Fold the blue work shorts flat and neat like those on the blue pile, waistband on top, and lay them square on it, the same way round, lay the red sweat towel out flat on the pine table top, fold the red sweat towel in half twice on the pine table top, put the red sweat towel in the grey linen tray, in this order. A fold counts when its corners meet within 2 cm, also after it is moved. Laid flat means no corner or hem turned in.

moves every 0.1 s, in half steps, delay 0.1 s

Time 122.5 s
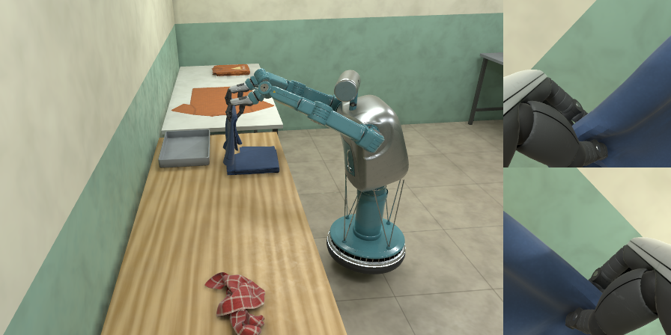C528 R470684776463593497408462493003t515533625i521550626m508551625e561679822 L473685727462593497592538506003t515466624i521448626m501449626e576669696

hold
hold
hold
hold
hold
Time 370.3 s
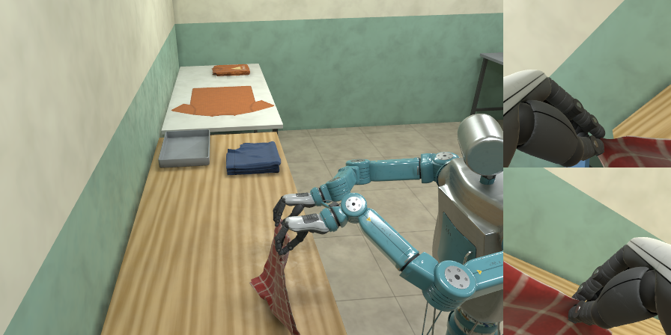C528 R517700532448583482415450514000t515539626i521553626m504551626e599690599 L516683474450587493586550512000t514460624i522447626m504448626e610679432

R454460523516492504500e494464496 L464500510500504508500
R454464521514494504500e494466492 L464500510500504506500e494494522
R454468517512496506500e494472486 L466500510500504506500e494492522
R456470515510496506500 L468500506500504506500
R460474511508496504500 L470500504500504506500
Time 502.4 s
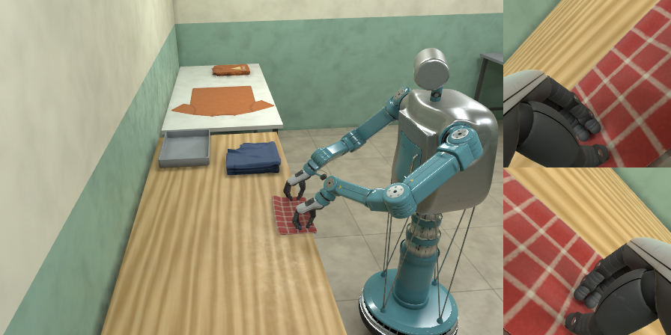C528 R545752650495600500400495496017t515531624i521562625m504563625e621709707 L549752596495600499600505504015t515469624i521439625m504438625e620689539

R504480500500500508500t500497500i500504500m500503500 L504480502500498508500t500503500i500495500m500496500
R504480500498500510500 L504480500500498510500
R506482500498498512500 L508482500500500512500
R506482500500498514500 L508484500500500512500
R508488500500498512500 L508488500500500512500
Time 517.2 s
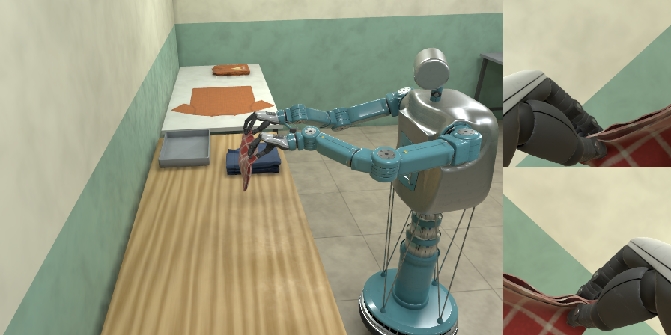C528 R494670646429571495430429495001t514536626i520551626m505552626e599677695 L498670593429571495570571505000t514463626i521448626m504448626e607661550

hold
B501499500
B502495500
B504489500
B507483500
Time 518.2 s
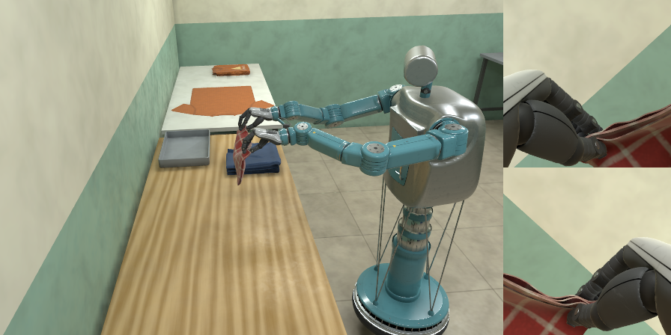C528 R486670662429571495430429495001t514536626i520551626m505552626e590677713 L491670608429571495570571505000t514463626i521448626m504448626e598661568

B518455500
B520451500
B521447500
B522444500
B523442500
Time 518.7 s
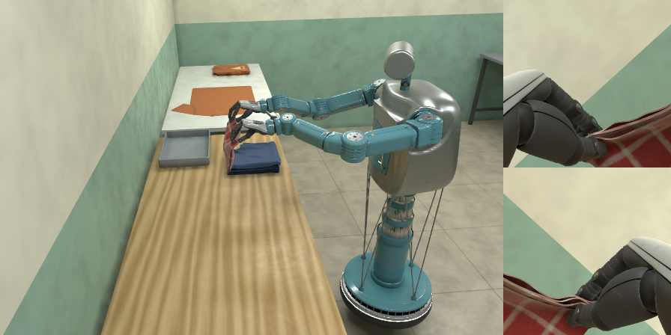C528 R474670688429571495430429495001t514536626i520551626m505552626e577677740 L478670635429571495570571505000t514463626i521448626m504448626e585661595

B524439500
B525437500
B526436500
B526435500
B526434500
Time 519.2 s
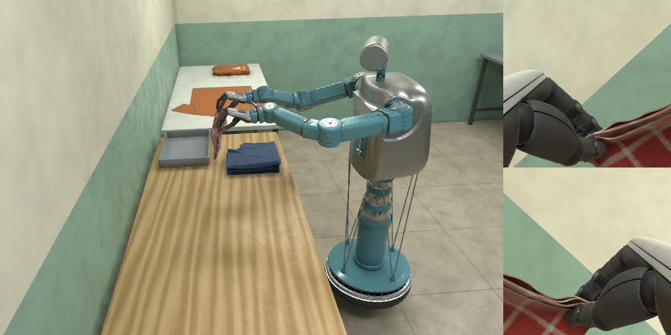C528 R457670722429571495430429495001t514536626i520551626m505552626e560677775 L461670669429571495570571505000t514463626i521448626m504448626e568661630

B526434500
B526434500
B526435500
B526437500
B525439500
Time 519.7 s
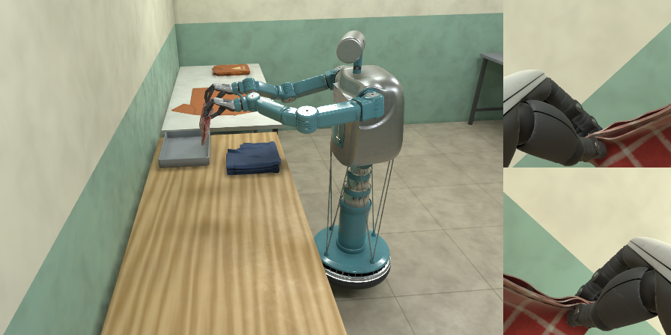C528 R440670758429571495430429495001t514536626i520551626m505552626e543677810 L444670705429571495570571505000t514463626i521448626m504448626e551661665

B524441500
B522443501
B521446500
B520449500
B519453500
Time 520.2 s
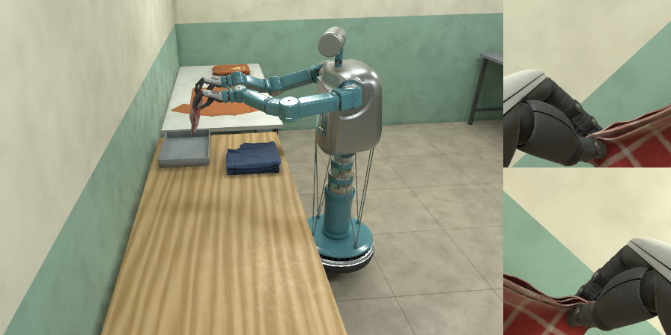C528 R424670790429571495430429495001t514536626i520551626m505552626e528677841 L429670736429571495570571505000t514463626i521448626m504448626e536661696

B517458500
B515462500
B513466500
B511471500
B510477500
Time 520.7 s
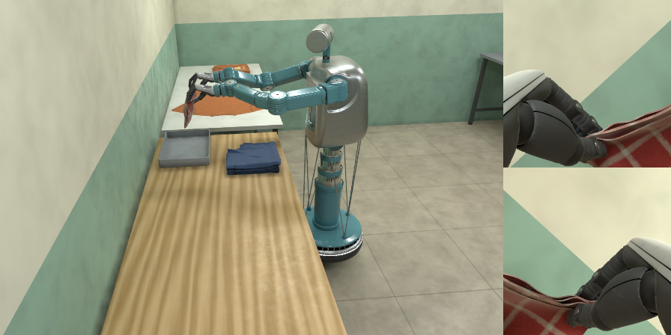C528 R414670811429571495430429495001t514536626i520551626m505552626e518677861 L418670757429571495570571505000t514463626i521448626m504448626e526661716

B508482500
B505487500
B503492500
hold
hold
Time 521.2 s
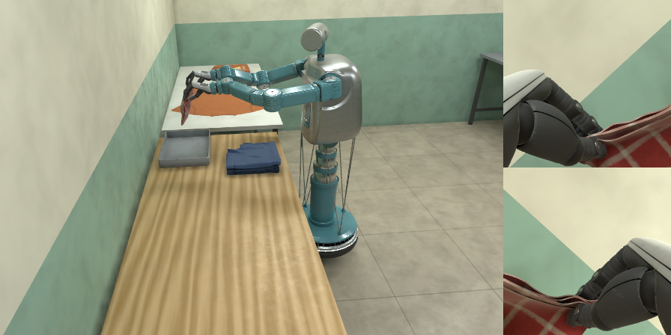C528 R410670819429571495430429495001t514536626i520551626m505552626e515677867 L415670765429571495570571505000t514463626i521448626m504448626e523661722

hold
hold
hold
hold
hold
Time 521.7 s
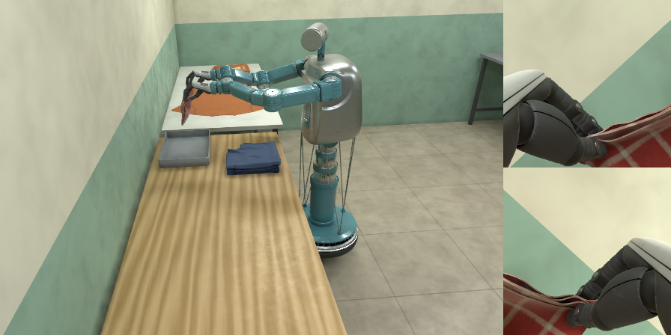C528 R410670818429571495430429495001t514536626i520551626m505552626e515677867 L415670764429571495570571505000t514463626i521448626m504448626e523661722

hold
hold
R500502500 L500502500
R500510500e500520492 L500510500e498530504
R498524500e500544486 L498524500e498560506
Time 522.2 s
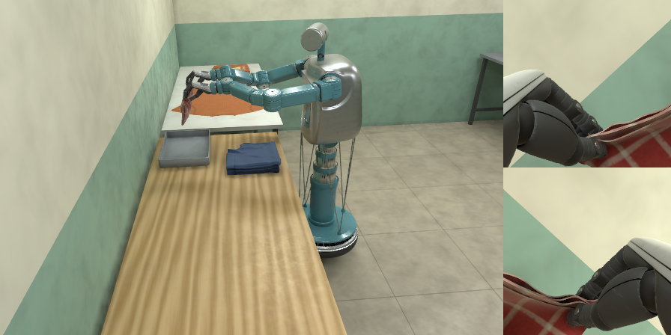C528 R410670818429570495430429495001t514536626i520551626m505552626e515678866 L415670764429570495570571505000t514463626i521448626m504448626e523663722

R496540500e498560484 L496540500e494578506
R498548498e498568484 L496548500e494584506
R500556500e500572484 L498554500500500500500e496590508
R500550500500500500500e498566488 L500548500e496580508
R498542500e494558492 L500542500e494568504
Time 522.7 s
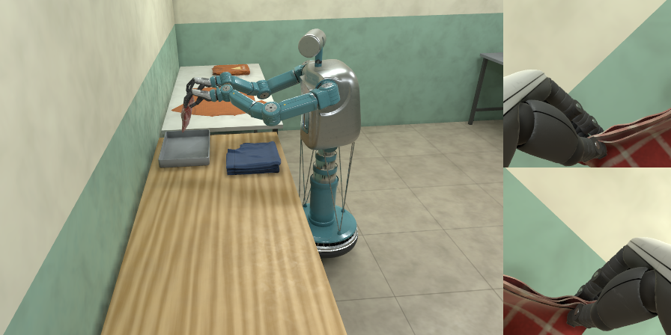C528 R410683818430571495429429495001t514536626i520551626m505552626e515696862 L414683765430571495571570505000t514463626i521448626m504448626e522685724

R500538500e494556492 L500540500e492564502
R500542500e494558492 L500542500e494566504
R500540500e494556492 L500540500e494564506
R500538500e494554492 L500538500e492560506
R500538500e492552492 L500536500e492560506
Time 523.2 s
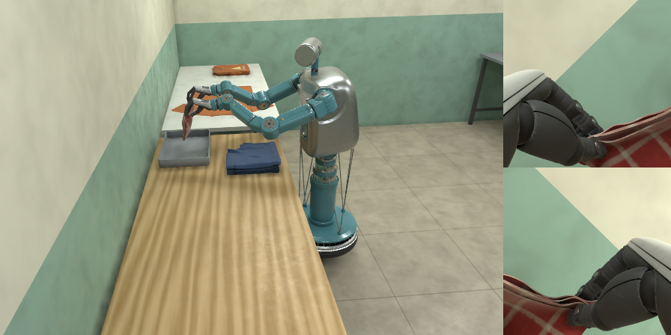C528 R410694818430571494429429495001t514536626i520551626m505552626e514712860 L414695764430571495571570505000t514463626i521448626m504448626e520703725

R500538500e492554492 L500536500e492560506
R500538500e492556490 L500540500e492564508
R500536498e492556490 L500538500e492564510
R500536500e492556488 L502536500e492566512
R502534502e494556486 L502532500e492566516
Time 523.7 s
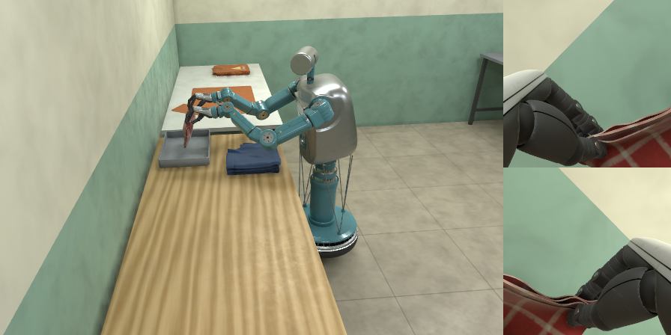C528 R410705818430571495429429495001t514536626i520551626m505552626e512727858 L414705764430571495571570505000t514463626i521448626m504448626e518721727

R504526500e492552484 L502526500e490562518
Re494538482 L502512500e494546520
R502500500 L502502500500498502500e498524518
L502496500e502506510
Le502502504
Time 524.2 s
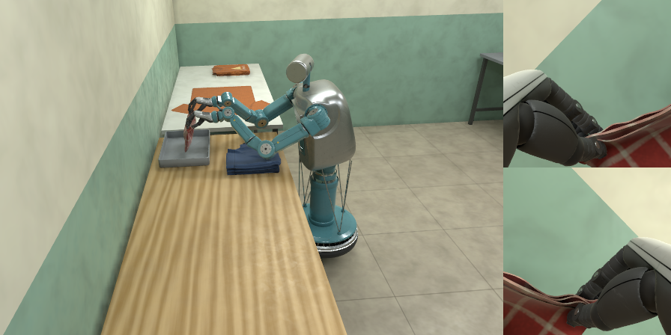C528 R410708818429571494430429495001t514536626i520551626m505552626e510735855 L415709764429570495570571505000t514463626i521448626m504448626e517730731

hold
hold
hold
hold
hold
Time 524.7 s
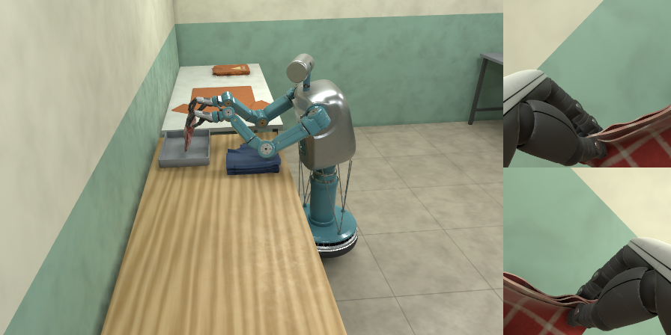C528 R410709818430571495429429495001t514536626i520551626m505552626e511735855 L415709764429570495570571506000t514463626i521448626m504448626e517731732

hold
Le498494490
L500500500e494478468
Le491462452
L500500500e491454448
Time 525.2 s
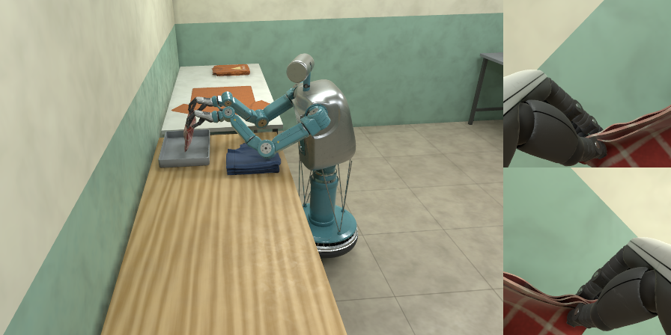C528 R410709818430571495429429495001t514536626i520551626m505552626e511735855 L415709764429570495570571505000t514463626i521448626m504448626e516726726

L500502500500502498500e491450452
Le493446458
Le492444462
Le492442468
L500502502e494440474
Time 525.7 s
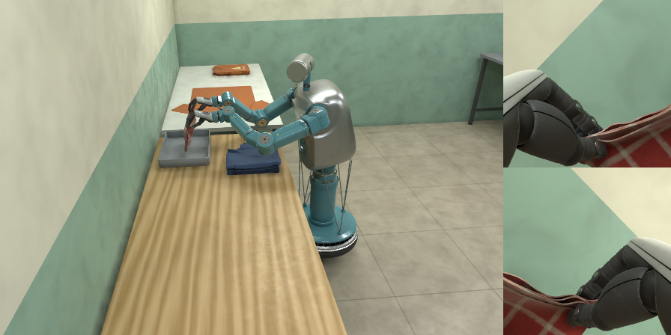C528 R410709818430571495429429495001t514536626i520551626m505552626e511735855 L415709764429570495570571505000t514463626i521448626m504448626e514712715

Le496438478
Le496438484
Le498438488
L500500500e500438492
Le500456498
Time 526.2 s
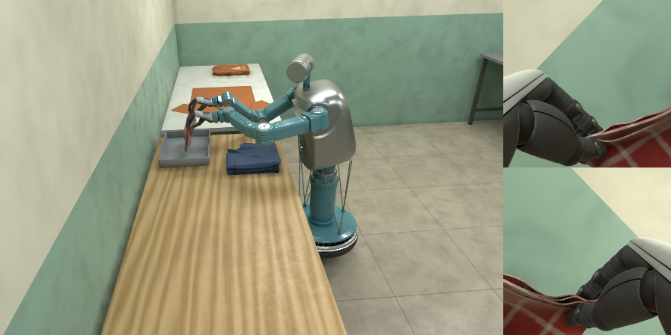C528 R410709818430571495429429495001t514536626i520551626m505552626e511735855 L414709765429570495570571505000t514463626i521448626m504448626e513695711

hold
hold
L500500500
hold
hold
R500498500e492492526
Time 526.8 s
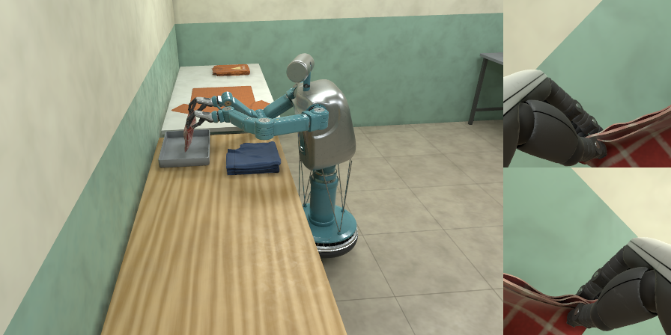C528 R410709818430571495429429495001t514536626i520551626m505552626e511735855 L415709764429570495570571505000t514463626i521448626m504448626e513693711

Re483478554
Re481466564
R500500500e481460562
Re483456558
Re485452552
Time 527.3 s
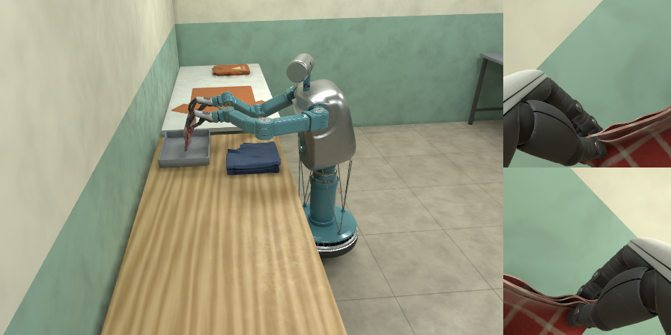C528 R410709818429571495430429495001t514536626i520551626m505552626e506726870 L415709764429570495570571505000t514463626i521448626m504448626e513693711

Re485448548
Re487444544
Re490442538
Re492440532
Re494438526
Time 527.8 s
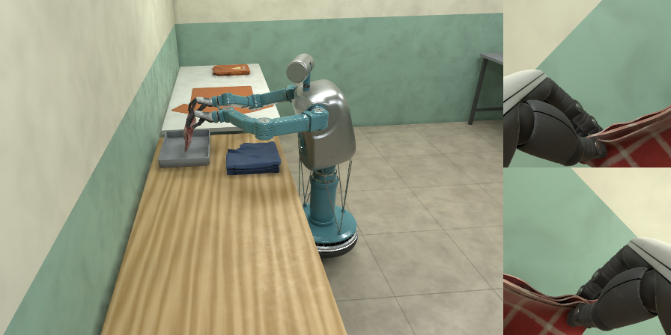C528 R410709818429570495430429495001t514536626i520551626m505552626e502711880 L415709764429570495570571505000t514463626i521448626m504448626e513693711

Re496436520
Re496436516
Re498436512
R500502500e500456506
Re500480502
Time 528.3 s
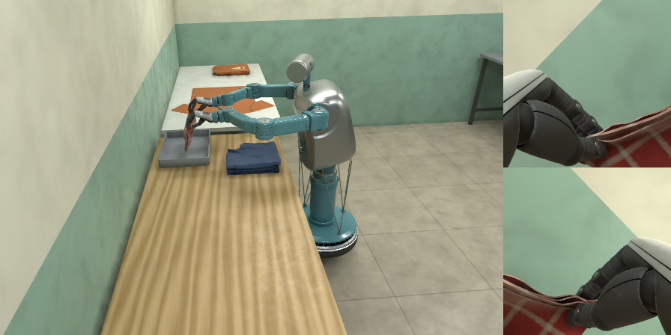C528 R410709818429570495430429495001t514536626i520551626m505552626e502695884 L414709764429571495570571505000t514463626i521448626m504448626e513693711

hold
hold
hold
hold
hold
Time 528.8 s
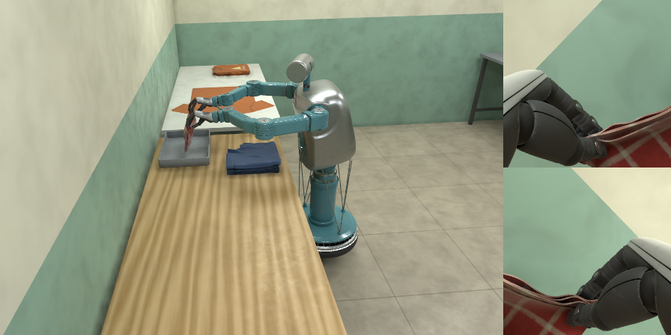C528 R410709818429571495429429495001t514536626i520551626m505552626e502695884 L415709764429570495570571505000t514463626i521448626m504448626e513693711

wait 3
R492500498 L492500498
R484500496 L484500496
R480502494 L480502496
R476502494500500502500 L476502494
R472502494 L472502496
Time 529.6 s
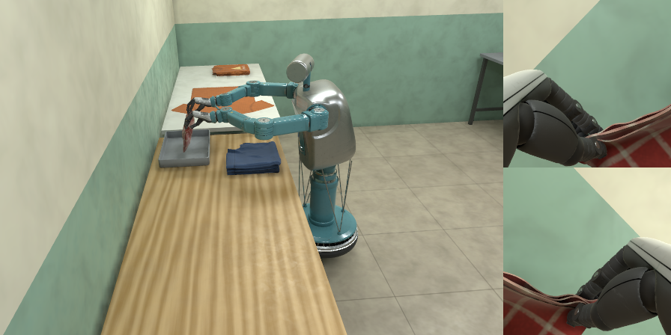C528 R407709817429571495429429495001t514536626i520551626m505552626e501695881 L411709764429571495570571505000t514463626i521448626m504448626e512693713

R470504494 L470504494
R468504496500500502500 L468506494500500502500
R466504494 L466506496e492500526
R464506496 L464508496e492498528
R464510496500500502500 L464508496500500502500
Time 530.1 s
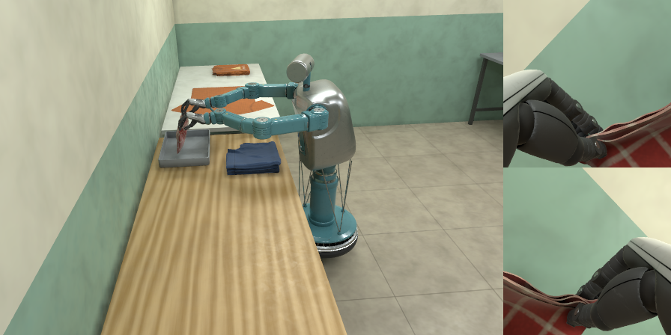C528 R398710816429570495430428495001t514536626i520551626m505552626e499696873 L402710762429570495570571505000t514463626i521448626m504448626e510694719

R464514498 L464512496
R464516498500500502500 L464516498498500502500
R468518498 L468520498
R470522498500500502500 L470522498500500502500
R474522498 L474522498
